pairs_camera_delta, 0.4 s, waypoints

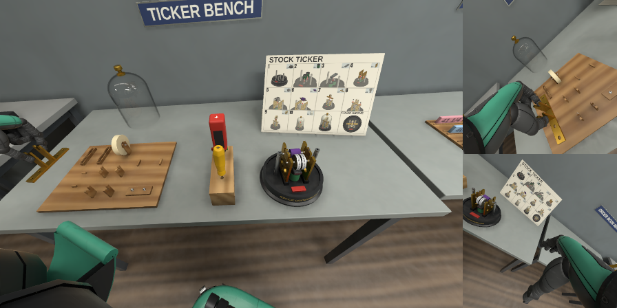R 482 40 181, 6 70 71, 6 -72 70, 96, tips 15 -12 123, 21 106 124, 4 106 125, -13 107 122, -28 104 102. L -510 -4 444, 5 70 71, -9 72 -69, 12, tips 15 -28 124, 15 -66 125, 7 -45 63, -10 -43 56, -22 -42 51. Base. Head 24 38. Camera 1282, -6 -70 -71

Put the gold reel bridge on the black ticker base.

R: position x=+0 y=+0 z=+0 thumb thumb_x=+0 thumb_y=+0 thumb_z=+0 index index_x=+0 index_y=+0 index_z=+0 middle middle_x=+0 middle_y=+0 middle_z=+0 | L: position x=+155 y=-41 z=-32 rotation rx=+1.2 ry=+13.5 rz=+13.1 grip=-12 thumb thumb_x=+4 thumb_y=-33 thumb_z=-14 index index_x=+7 index_y=+34 index_z=-15 middle middle_x=+0 middle_y=+0 middle_z=+0 ring ring_x=+0 ring_y=+1 ring_z=+0 little little_x=+1 little_y=+0 little_z=+0 | base forward=+0 left=+0 turn_left=+0.0
